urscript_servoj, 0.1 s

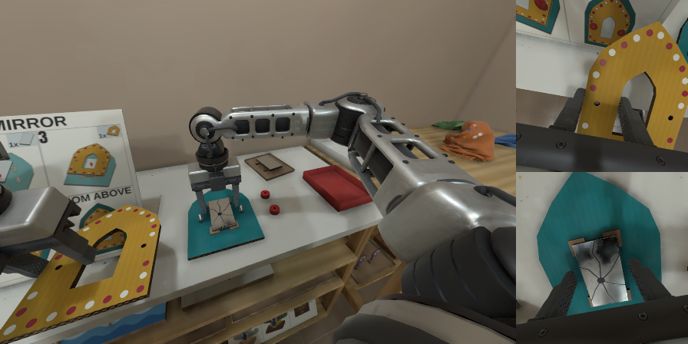R joints 103 43 -99 103 -81 88 -103, 442 -175 34, 0 0 -100, -31 -95 0, 72. L joints 131 33 -111 120 -72 70 -118, 384 83 114, 24 -8 -97, -31 -95 0, 46. Torso joints 227. Base. Head -37 32. Camera 112 -53 343, 68 -51 -53, -60 -80 0
servoj([1.7942, 0.7513, -1.7223, 1.7892, -1.4064, 1.5375, -1.8045]) # right
rq_move(87) # right
servoj([2.2920, 0.5820, -1.9378, 2.0860, -1.2504, 1.2291, -2.0601]) # left
rq_move(149) # left
set_torso([0.227])
set_base([0.000, 0.000, 0.0000])
set_head([-0.6373, 0.5534])

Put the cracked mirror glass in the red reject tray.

servoj([1.7722, 0.7529, -1.7310, 1.7953, -1.4285, 1.5161, -1.8007]) # right
rq_move(172) # left
